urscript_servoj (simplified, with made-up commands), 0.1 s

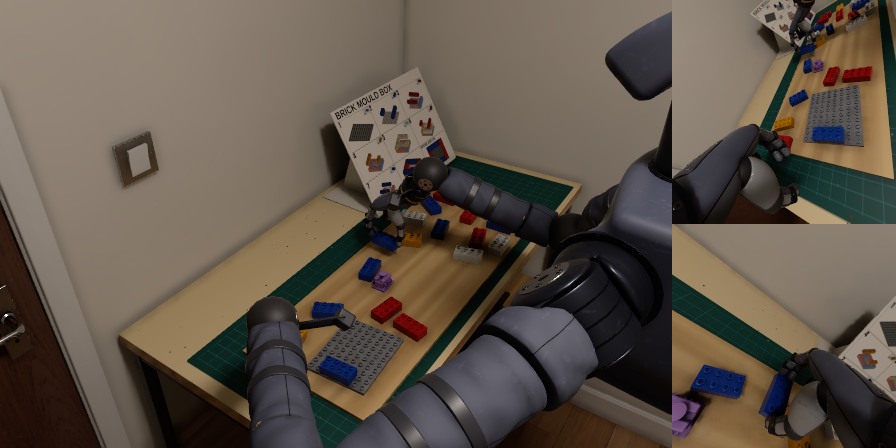R joints 34 15 -24 86 13 -76 21, 643 -177 58, 0 0 -100, 100 2 0, 58, tips 15 10 124, 24 83 125, 6 83 125, -10 40 64, -21 39 58. L joints 44 73 -57 114 76 -47 -3, 481 280 106, 0 0 -100, -76 65 0, 40, tips 15 -19 124, 23 -74 125, 6 -74 125, -10 -40 66, -21 -39 59. Torso joints 765. Camera -77 727 852, 58 -60 -55, -73 -68 -4
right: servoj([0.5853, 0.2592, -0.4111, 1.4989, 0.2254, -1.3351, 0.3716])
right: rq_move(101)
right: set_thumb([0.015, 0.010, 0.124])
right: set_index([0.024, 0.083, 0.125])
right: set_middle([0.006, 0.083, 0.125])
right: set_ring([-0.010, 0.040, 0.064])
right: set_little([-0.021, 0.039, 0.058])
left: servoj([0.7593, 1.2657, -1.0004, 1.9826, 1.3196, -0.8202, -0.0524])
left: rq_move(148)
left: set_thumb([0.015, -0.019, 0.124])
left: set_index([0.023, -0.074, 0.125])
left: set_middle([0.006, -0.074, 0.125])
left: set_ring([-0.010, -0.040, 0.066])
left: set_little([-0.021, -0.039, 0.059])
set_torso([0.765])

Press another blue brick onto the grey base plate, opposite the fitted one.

right: servoj([0.5455, 0.2290, -0.4488, 1.6309, 0.1839, -1.4268, 0.4180])
right: rq_move(141)
right: set_thumb([0.017, 0.043, 0.118])
right: set_index([0.023, 0.065, 0.123])
right: set_middle([0.005, 0.065, 0.122])
right: set_ring([-0.010, 0.040, 0.061])
right: set_little([-0.020, 0.039, 0.055])
left: servoj([0.7594, 1.2662, -1.0006, 1.9827, 1.3204, -0.8198, -0.0538])
left: rq_move(147)
left: set_middle([0.006, -0.075, 0.125])
